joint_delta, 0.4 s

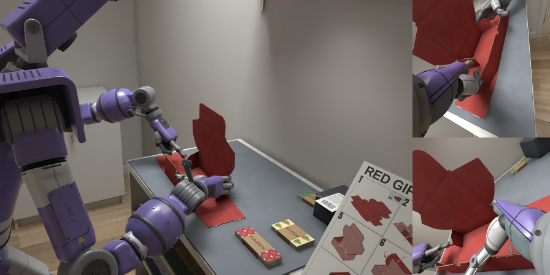R joints 32 28 -17 110 59 -36 59, 518 -60 879, 16 95 -26, 96 -21 -17, 96, tips 16 -36 106, 21 130 107, 4 130 109, -13 131 105. L joints 59 43 -29 109 61 -83 -14, 485 185 857, -9 12 -99, -61 77 15, 0, tips 31 -84 86, 27 -147 92, 6 -40 64, -10 -37 59. Torso joints 406. Base. Camera 40 -938 1411, 45 81 -37, 88 -48 2

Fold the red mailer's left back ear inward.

R493500493490513526470500t486503500i500500500m500500500r500500500 L526426460492400482635500t502505500i499508510m500500500r500500500 B500500500
